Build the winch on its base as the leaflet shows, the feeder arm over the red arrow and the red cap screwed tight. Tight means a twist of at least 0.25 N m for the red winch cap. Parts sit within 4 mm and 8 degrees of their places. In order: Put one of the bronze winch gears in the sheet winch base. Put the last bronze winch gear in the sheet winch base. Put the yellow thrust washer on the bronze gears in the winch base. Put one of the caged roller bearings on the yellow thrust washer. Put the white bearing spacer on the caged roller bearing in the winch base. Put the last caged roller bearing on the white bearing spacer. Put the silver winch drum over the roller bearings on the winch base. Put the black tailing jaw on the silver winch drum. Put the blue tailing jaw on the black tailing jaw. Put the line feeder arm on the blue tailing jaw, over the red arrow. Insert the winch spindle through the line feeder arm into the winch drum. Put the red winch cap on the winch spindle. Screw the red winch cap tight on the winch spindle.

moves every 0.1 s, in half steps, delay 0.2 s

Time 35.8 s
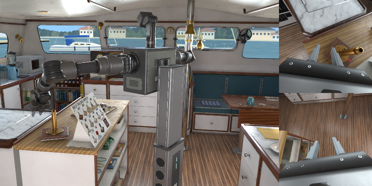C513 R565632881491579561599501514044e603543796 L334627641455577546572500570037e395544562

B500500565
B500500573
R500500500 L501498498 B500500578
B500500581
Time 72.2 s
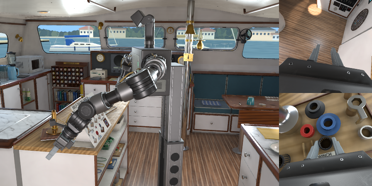C513 R418668804444579525541500591042e477554805 L403628504436577499499500600037e502544494

R502498501
R502488501
R500476500
R500462500
R500454500
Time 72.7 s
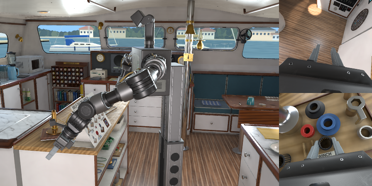C513 R419667804444579525541500591042e477554805 L403628504436577499499500600037e502544494

R500462500
R498476499
R498488499
hold
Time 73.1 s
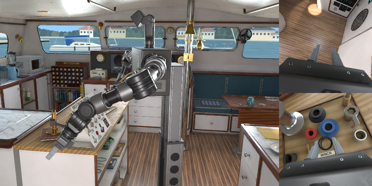C513 R419659804444579525541500591042e479547807 L403628504436577499499500600037e502544494

R500500500
hold
R501494498500498500500
R498470492500496500500
R490442481500492500500
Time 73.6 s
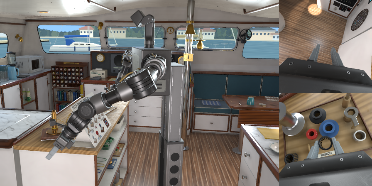C513 R418658804444579525541500591042e479545807 L403627504436577499499500600037e502544494

R474430453500484500500e518456506
R461432424498472499500
R451436405498466499500
R451438402501464498500
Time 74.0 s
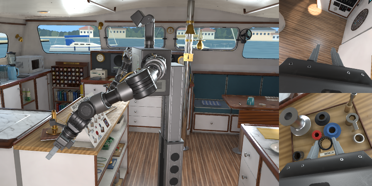C513 R416649800442579522535500594042e481538807 L403627504436577499499500600037e502545494

R451442402500464500500
R451444405500466500500
R452444403498466499500
R453442401498464499500
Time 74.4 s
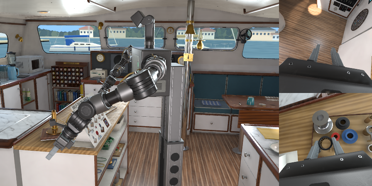C513 R406636780439579507511499599042e482536807 L403628504436577499499500600037e502545494

R452442403500464500500
R452440403500464500500
R452442403500466500500
R452442403498466499500e439540481
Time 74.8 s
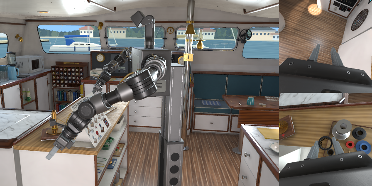C513 R397625760440579492486500599042e478540807 L403627504436577499499500600037e502545494

R454442404500466500500e428534472
R453440401500464500500e419532464
R456444400501464498500
R455442402501464498500
